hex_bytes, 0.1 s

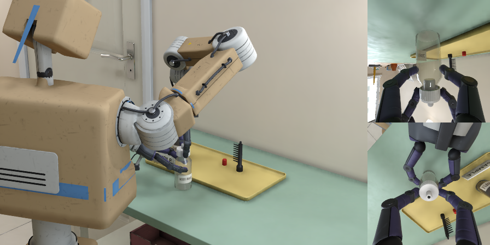R 3 714 1675, -1 100 0, -17 0 99, 35, tips 0 -26 145, 0 26 146. L 0 764 1674, 88 47 1, -2 0 100, 43, tips 0 31 146, 0 -29 145. Base. Camera 838, 0 35 94, 100 0 0

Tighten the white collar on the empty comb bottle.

8077FE7C3800800800ACC8007E080180081B802800800800800800800C57800800800800800800800800800
